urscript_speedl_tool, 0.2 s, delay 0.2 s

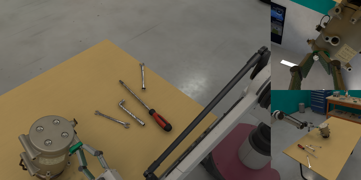R -150 654 326, -62 -14 77, -72 49 -49, 12. Camera 1580, 1 76 65, 100 -1 0

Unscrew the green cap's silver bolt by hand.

speedl(in_tool([0.000, 0.000, 0.000, 0.00, 0.00, -2.19]), a=5)
rq_move(240)
